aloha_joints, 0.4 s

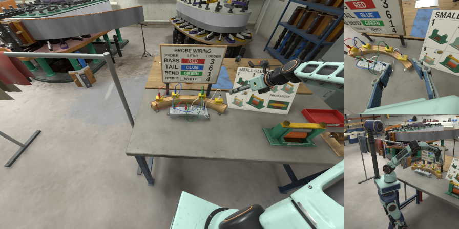R joints 48 47 56 89 -9 33 -49, 691 19 254, 47 45 -76, 70 -72 0, 70. Torso joints 437. Base. Camera -6 163 711, 62 24 -74, 35 -94 0
[0.831, 0.821, 0.981, 1.559, -0.165, 0.582, -0.849, 0.51, 0.437, 0.000, 0.000, 0.000]

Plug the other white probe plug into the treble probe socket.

done
